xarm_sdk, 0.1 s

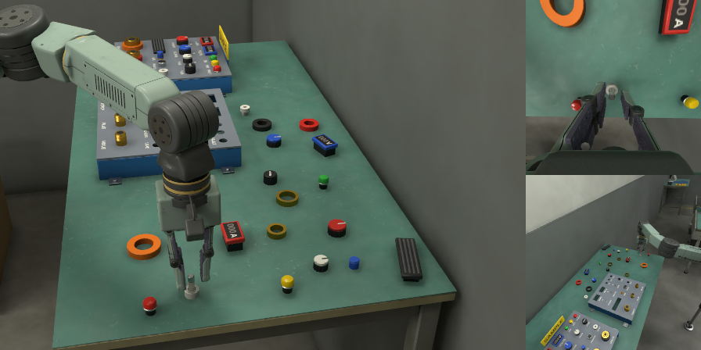R 701 -343 47, 0 0 -100, 95 -30 0, 24. Base. Camera 423 -1030 664, 43 74 -52, 87 -50 1
arm.set_servo_cartesian([701.3, -343.1, 47.4, -179.9, -0.1, 72.6])
arm.set_gripper_position(169)
base.move(0.0, 0.0, 0.0)

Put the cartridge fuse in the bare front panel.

arm.set_servo_cartesian([701.3, -343.0, 47.5, -179.9, -0.1, 72.6])
arm.set_gripper_position(48)
